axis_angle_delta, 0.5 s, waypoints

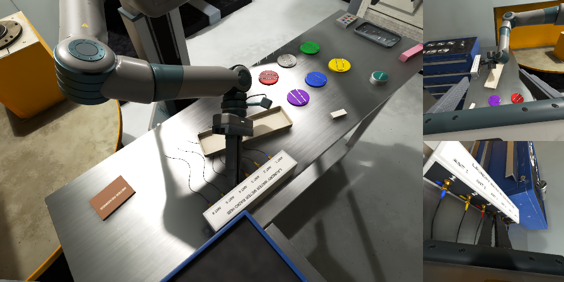R 725 -312 34, 60 -63 -50, -6 -65 76, 7. L 647 164 292, -6 -92 -38, -100 4 5, 128. Camera 901 -471 600, -46 30 -84, 67 74 -10

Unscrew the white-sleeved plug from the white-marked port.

right position: -0.1 0.0 0.1; rotation: 0.95 0.27 0.13 1.0; gripper: 2.2
left position: -0.1 0.0 0.1; rotation: 0.22 -0.86 0.46 0.1
